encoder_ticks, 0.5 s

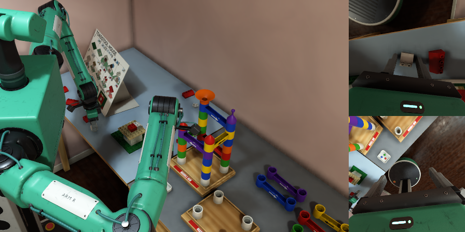R joints 96 39 -82 117 99 -98 79, 484 -130 369, 0 0 -100, 0 -100 0, 110. L joints 59 97 -125 134 35 -46 -105, 175 436 19, 0 0 -100, -27 96 0, 48. Torso joints 669. Base. Camera 436 -921 1234, 7 75 -65, 100 -8 2
3138,2491,1110,3378,3176,934,2947,110,2717,3157,629,3578,2443,1529,856,48,669,0,0,2048

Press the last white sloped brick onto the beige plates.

3138,2491,1110,3379,3176,934,2947,110,2717,3174,642,3594,2453,1514,843,19,669,0,0,2048
